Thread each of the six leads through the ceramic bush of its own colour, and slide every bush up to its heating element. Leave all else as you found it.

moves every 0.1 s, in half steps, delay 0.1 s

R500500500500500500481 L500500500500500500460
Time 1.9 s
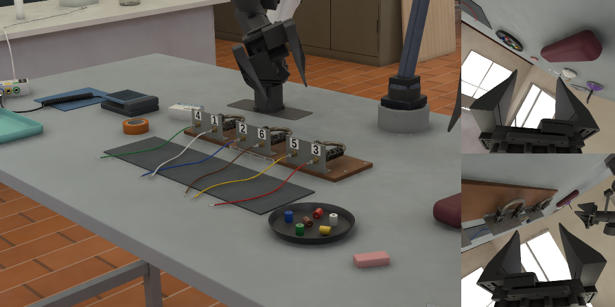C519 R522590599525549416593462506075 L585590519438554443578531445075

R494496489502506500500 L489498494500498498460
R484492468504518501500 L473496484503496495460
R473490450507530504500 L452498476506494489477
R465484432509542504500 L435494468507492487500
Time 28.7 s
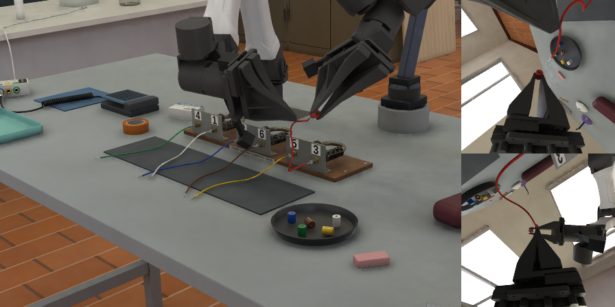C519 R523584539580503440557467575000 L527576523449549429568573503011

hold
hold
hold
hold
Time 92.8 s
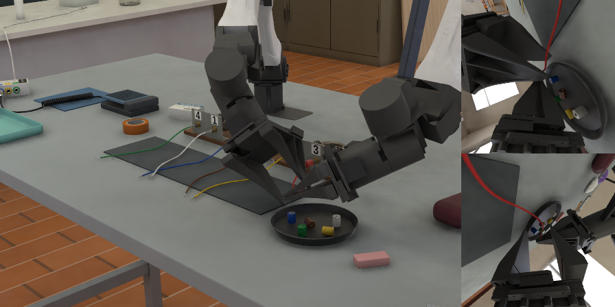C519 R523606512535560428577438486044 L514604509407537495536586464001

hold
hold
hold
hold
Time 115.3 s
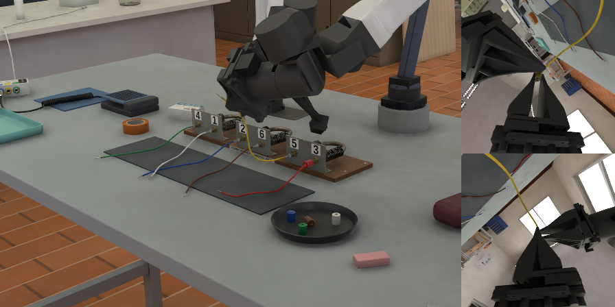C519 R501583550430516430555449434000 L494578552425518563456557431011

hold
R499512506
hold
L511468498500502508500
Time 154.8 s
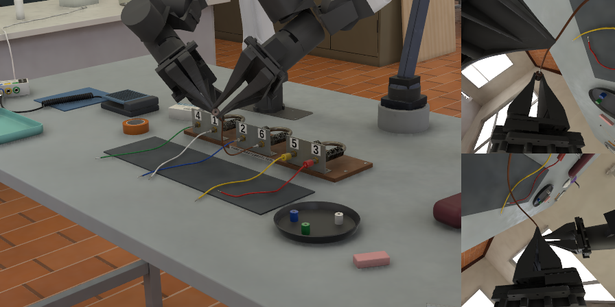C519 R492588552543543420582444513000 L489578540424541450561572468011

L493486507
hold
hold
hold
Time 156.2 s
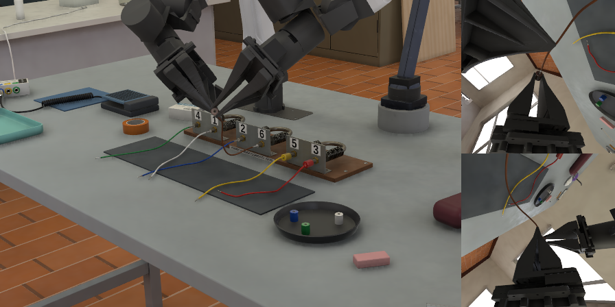C519 R492589552541544420581442510000 L488578541423542453560573466011

L495490503498506502500
hold
L496488501
hold
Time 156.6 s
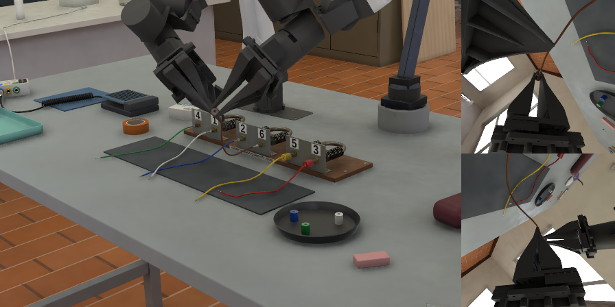C519 R492589551541544420581442510000 L488578541422542453560572465011

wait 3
R491496492499504504500 L498488500498502502500
R489496492 L498488498
L498488498496502501500
R489496492499504504500
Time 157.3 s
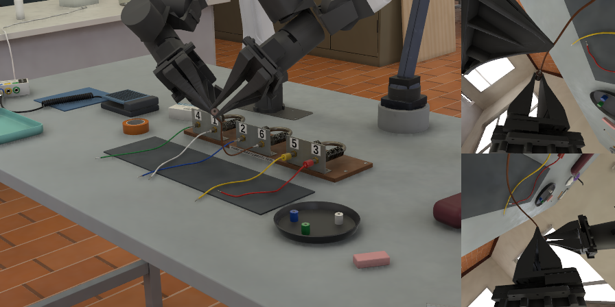C519 R491589551541544420581443510000 L488578541422542453560572465011

hold
hold
hold
hold
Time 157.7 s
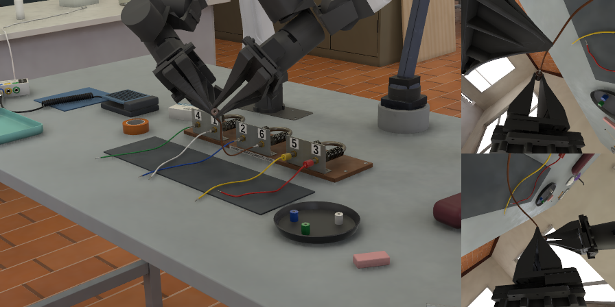C519 R491589551540544420582443509000 L489578541422542453560571464011

hold
R497490493501506496500 L499490506496510499500
R501488494504508489500 L499492514493518496500
R501486494504510489500
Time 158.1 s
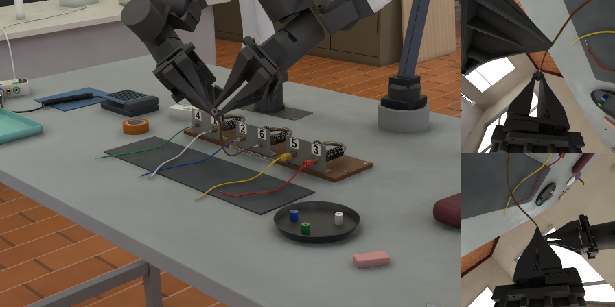C519 R491589551540544420581442508000 L489579541422542454560571463011

R501488494504508491500 L500492512
hold
R497490493
L499488504498506502500
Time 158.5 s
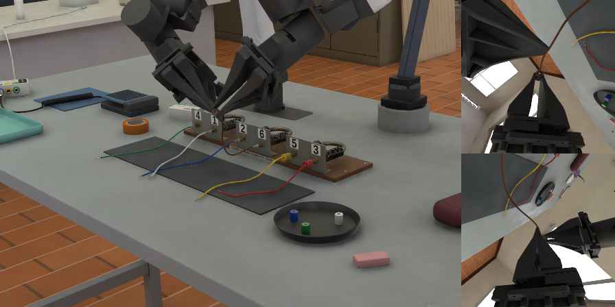C519 R492588551540544420579438505000 L488579543421543457560569459011

hold
hold
L500488502
hold
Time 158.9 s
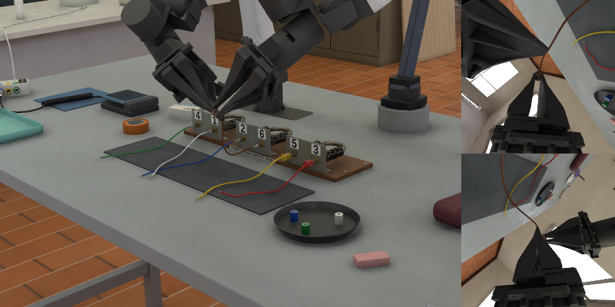C519 R492588551540544420578438505000 L488579543420543457560568458011

hold
hold
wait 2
R496484489496504499500 L498488508500508502500
R495478485495506495500 L497490514498514500500
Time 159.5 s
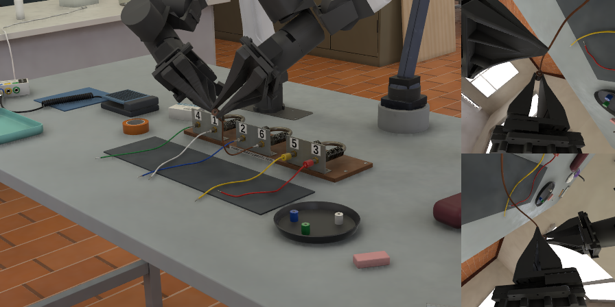C519 R492588551540544420578438505000 L488579543420543457560568458011

R496476481495508493500 L496492520498518500500
R496474479496510491500 L496492522498520500500
R496476481 L496492520
hold
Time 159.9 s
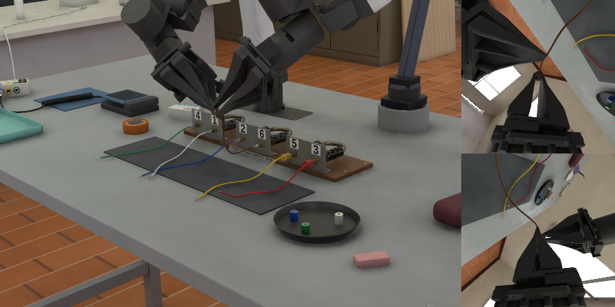C519 R492587551540543419575434502000 L488579545418544462558568454011

hold
hold
hold
hold
hold
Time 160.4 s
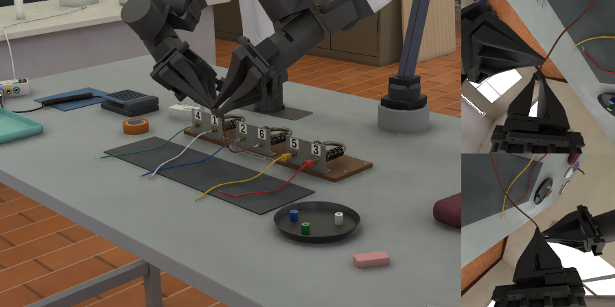C519 R492587550540543419574433501000 L488580546418544463557567453011

hold
R497488495485494505500 L501498504487500502500
R498492502474488505500 L503506505475494501500
R499502504464482507500 L503512507461488500500
R500514510458476506500 L504518513449486498500
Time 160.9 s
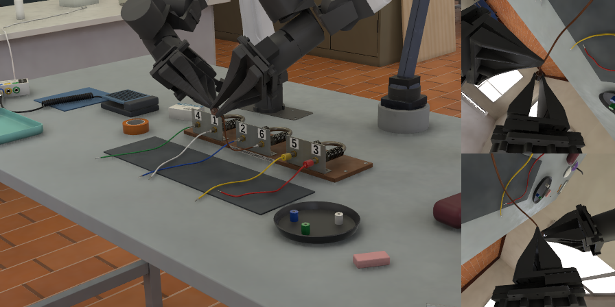C519 R492587550541538417575434507000 L488580546418542460558564450011

R496510511452474507500 L501514515443484499500
R494500509445472509500 L500508508441482500500
R496496507447472510500 L500508500443482501500
R500494508453474509500 L502508498449482500500
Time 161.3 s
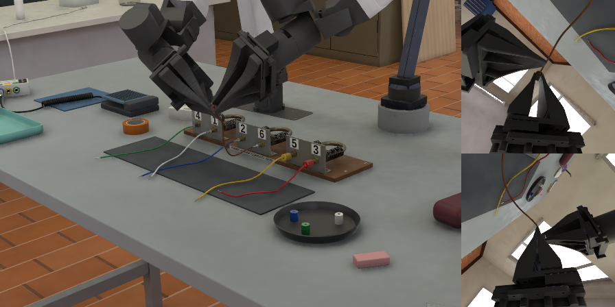C519 R491589552548524416575438525000 L488579550420530447560552439011

R501492504464480507500 L503508496462486498500
hold
L504508491
hold
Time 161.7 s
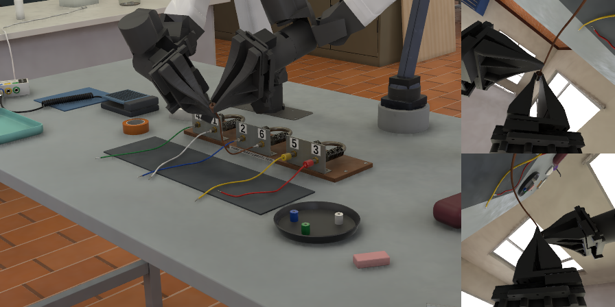C519 R491586552553514416575446539000 L488578550423522440562543435011

hold
hold
hold
hold
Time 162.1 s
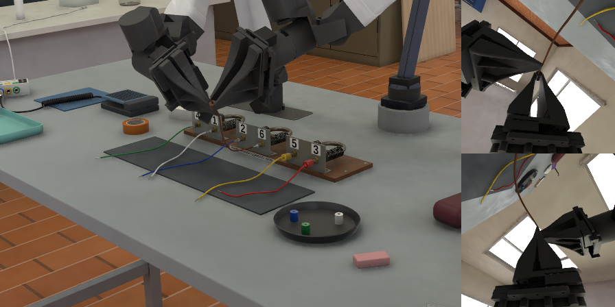C519 R491585552554513417575448540000 L488577550423521439563543435011

hold
hold
hold
hold
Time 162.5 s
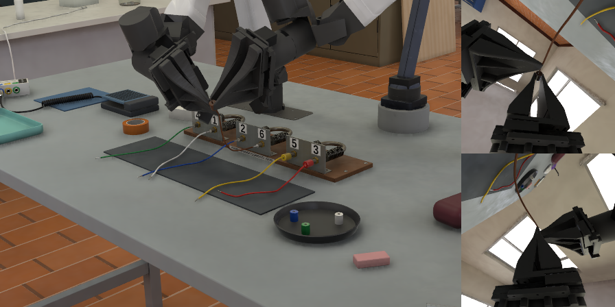C519 R491585552554512417575448541000 L488577550423520439563543435011

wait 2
R498502502496498499500 L499508506498502500500
R495490497493498503500 L494496509500506502500
R495486495491498504500 L494494511502506502500
hold
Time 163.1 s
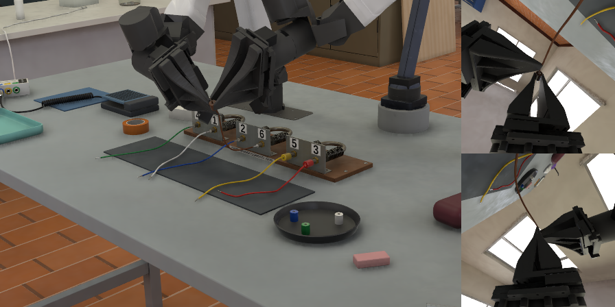C519 R491585552554512417575449541000 L488577550423520439563543435011

L494494511502506502500
L494494511502506502513
hold
hold
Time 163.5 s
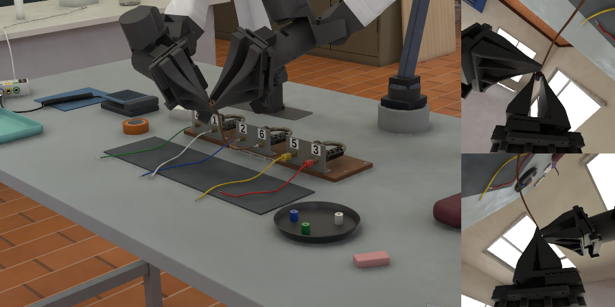C519 R491585552554512416576450542000 L488577550423520440562543435024

hold
hold
hold
hold
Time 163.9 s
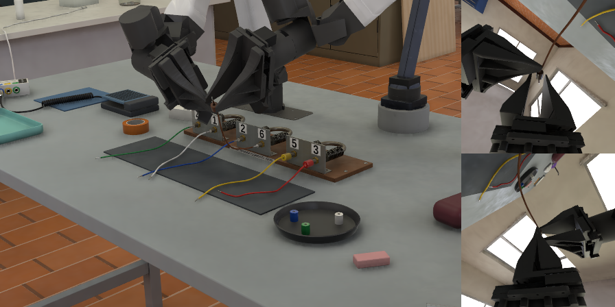C519 R491585552554511416576450542000 L488577550422521440562543434024

hold
hold
hold
hold
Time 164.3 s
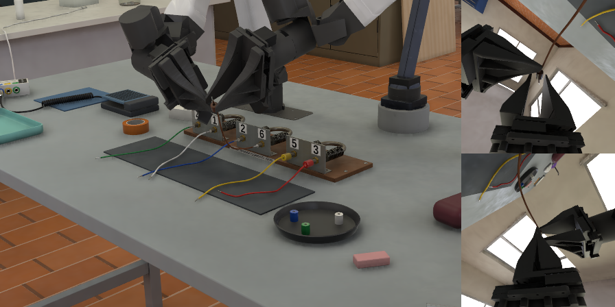C519 R491585552554511416576450542000 L488577550422521441562543434024

hold
hold
hold
hold
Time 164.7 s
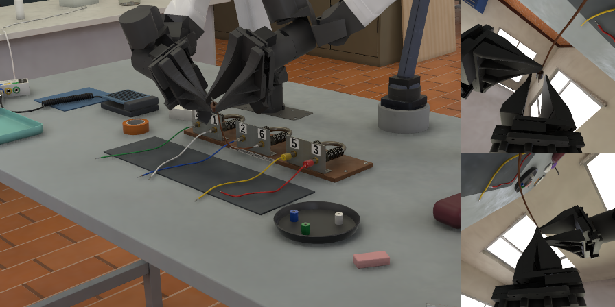C519 R491585552554511416576450542000 L488577550422521441562543434024

hold
R502490502498496498500 L489484492506500511500
R505488505499494494500 L484474476513498519500
R509488506502494492500 L482468468518496524500
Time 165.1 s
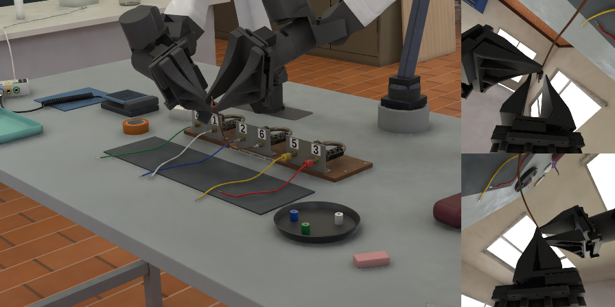C519 R491585552554511416576450542000 L488577550422520440562544435024

R509488506502494490500 L481466463519496528500
R507490506 L484468470
L487470485512498521500
L488476498
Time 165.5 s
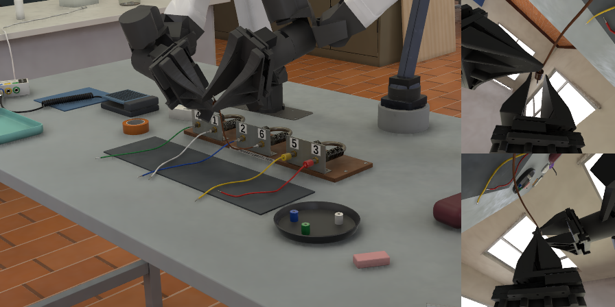C519 R492584552555511417573446542000 L487575545423518439560552439024

hold
hold
L492482500504502509476
hold
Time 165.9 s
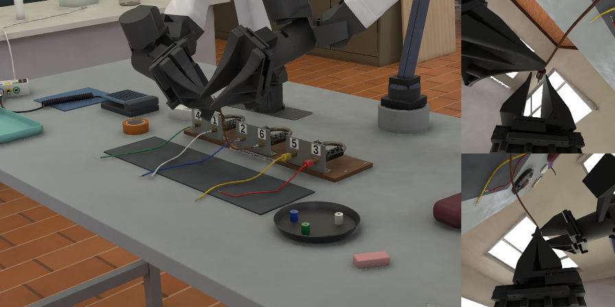C519 R492584552556511418573446542000 L486575545423518439560554440021

hold
L494482501504502509500
hold
hold
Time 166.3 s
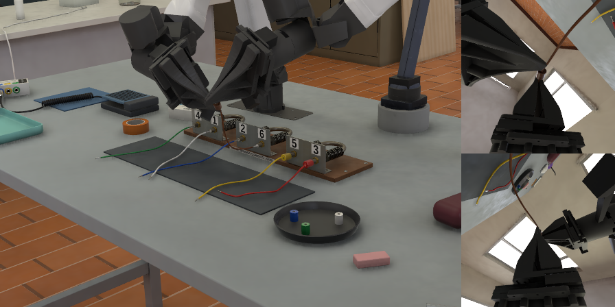C519 R492584552556511418573445542000 L486575545423518439559554440000

R502494498 L494486499
R504506489498500500500 L500496488501502506500
R505520475500502500500 L507510477499502504500
R508532463 L515526466498502502500
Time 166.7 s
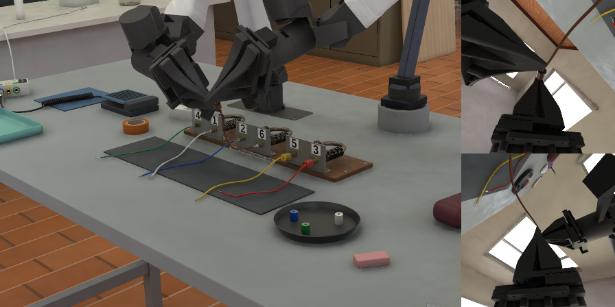C519 R492584552556511418572445542000 L486574545422518440559554440000

R510544453500504500500 L521544457
R510544453 L519552457498502498500
R505530456497504504512 L511546464498502500500
R499514463 L502530472
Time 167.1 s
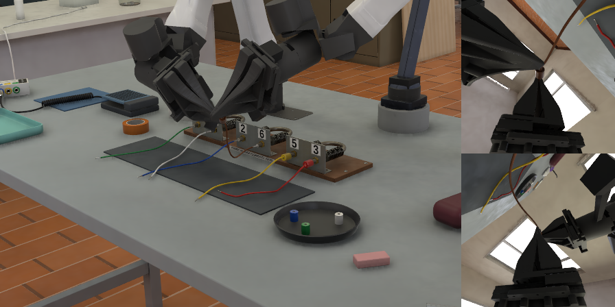C519 R495591548556512418572444541000 L489582540423520440561552440000

hold
R493496476493504503500
R491494482495504503528 L499518496500504500500
R490490488503506505500 L509498494509506508500
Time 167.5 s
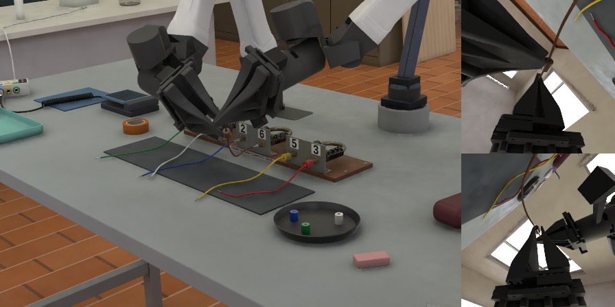C519 R495592546556512418572445541023 L489582537423518439559554440000

R490486498513510507500 L520476490517510516500
R489488506527514508500 L535468487526514522500
R491490514539518508500 L546452485535516528500
R490490518545520509500 L547440487540520533500
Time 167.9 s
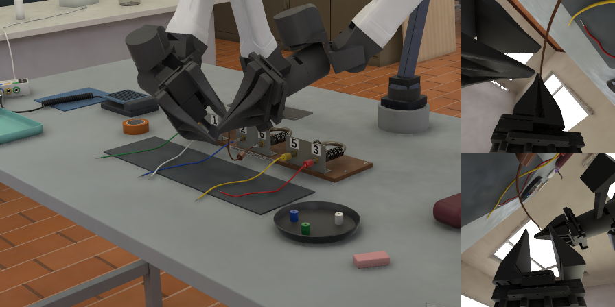C519 R494593547553518417574442535040 L493584536421521443557557441000

R491500523551520510500 L548444493542524535500
R492514529557520510500 L547458497543526531500
R493526535562520508500 L549468500543528529500
R496536540565518509500 L542468502540526526500
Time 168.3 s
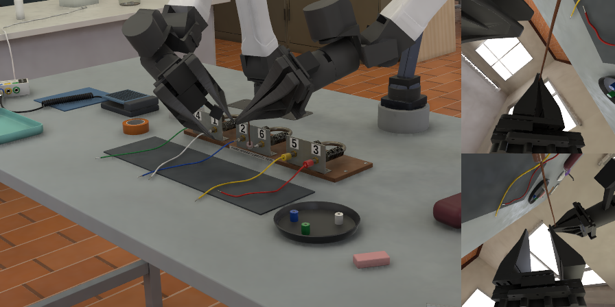C519 R493592548545535418578439517040 L500580532415521452546572449000

R497542544567516512500 L534460503535522528500
R497542546566514515500 L521454506525518526500
R496540548568514518500
R496540548568514516500 L505454503508506520500
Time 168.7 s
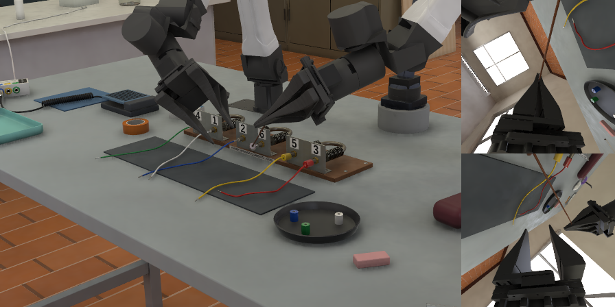C519 R493596552538557427580441495040 L506581532410524464539582457000

R499538547570516516500
R505532546572514519500
R513522546573512523500
R524504544572508527500
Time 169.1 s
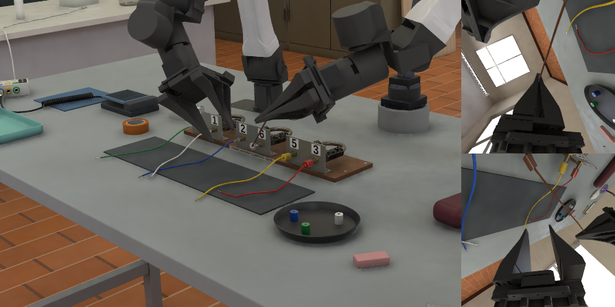C519 R493597555529577443584451477040 L505580533408523467536584458000

R531492539570506528500
R535490538569504530500
R539494540569504530500
R540506545571504533500
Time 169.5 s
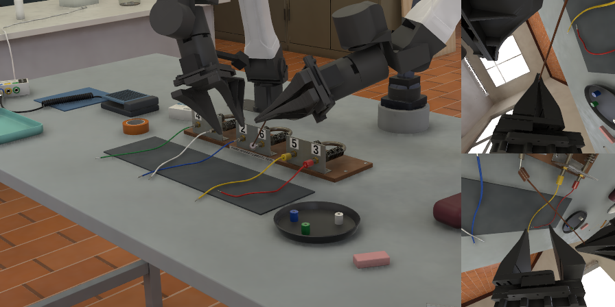C519 R498594555519591463589469468040 L505580533408523467536584458000

R539514549569506532500
R535520548565506532500
R528522544558506528500
R514518540545506521500
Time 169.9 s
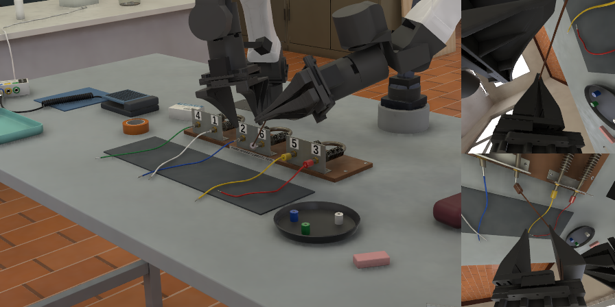C519 R506594556507599487592489463040 L505579533408522467535584458000

hold
hold
hold
hold
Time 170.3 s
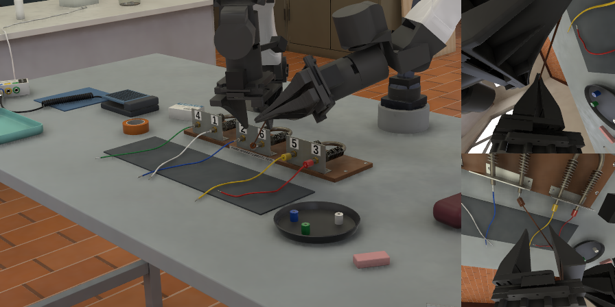C519 R508596560501600500592499462040 L505579533408522467535584458000

hold
hold
hold
hold
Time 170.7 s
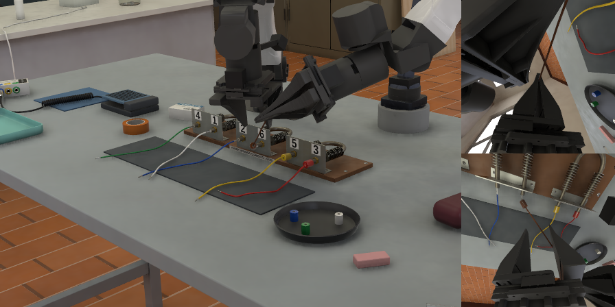C519 R507596560500600501592500461040 L505579533408522467535584458000

hold
hold
R494514499499498504492 L500504488509498508500
R493524496493492505500 L497540483518500502500
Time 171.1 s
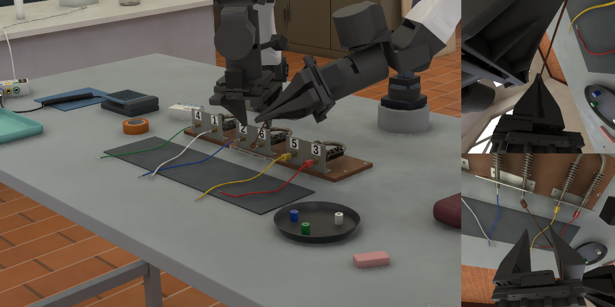C519 R507596560500600501592500461040 L505580533408522467535584459000

R490546500491488504500 L498562471528500502500
R489564502491484504500 L500578459535498499500
R489556494485484505500 L501566455536498501500
R490542480481486504476 L495540462533498507500
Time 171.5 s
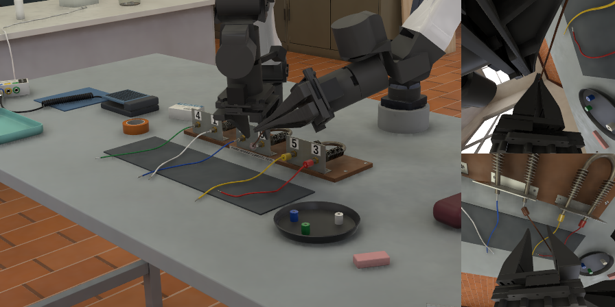C519 R507605564501600506593501464032 L505587529409527469537587467000

R486530469482502500500 L483512472528500514500
R483522464487522495496 L468496477521498518500
R480524480495536493500 L458488477518496520500
R476532497504548491505 L449484481516496520500
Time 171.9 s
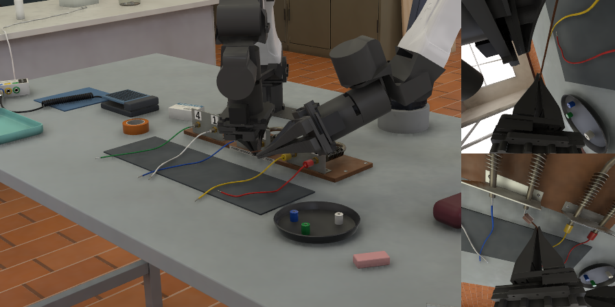C519 R506610564501600505594501465002 L505595528409533475538590479000

R477532512510554490500 L446484487515496517500
R479532524516556491500 L445494491515494515500
R478532526518556491500 L446504493514492513500
R475528523516554493500 L447510491512486513500
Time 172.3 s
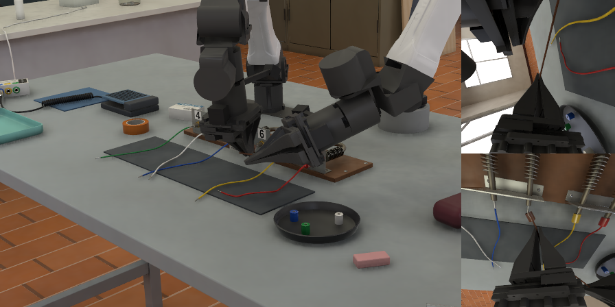C519 R502611564506600505583498445005 L499596529408532478535593486000

R473520515507550495500 L453510492512486513500
R474510507501544496500 L460506494510486512500
R479506502496534499500 L469496490
L475488485
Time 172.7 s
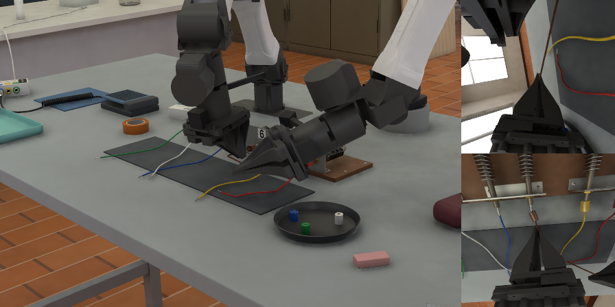C519 R499613566510599507570498429005 L495601531408533479535593492000

hold
L480480476500488510500
hold
hold
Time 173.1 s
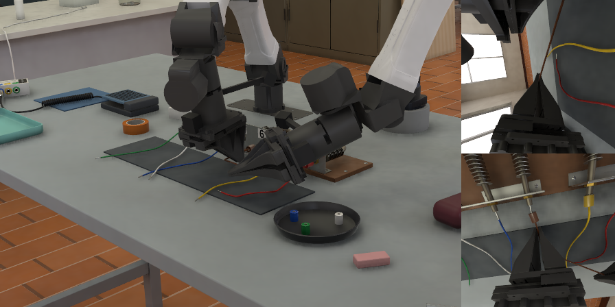C519 R499614566511599506566497425005 L494601532408532479534594494000

hold
hold
hold
hold
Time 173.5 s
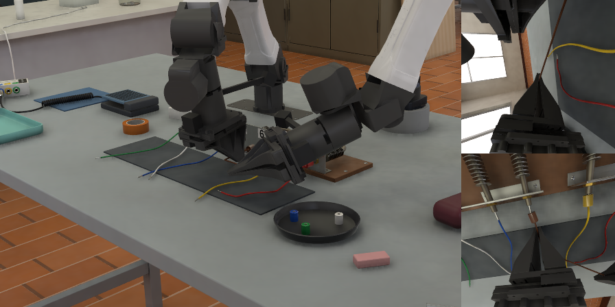C519 R499614566511599506566497425005 L494601532408532479534594495000

hold
hold
hold
hold
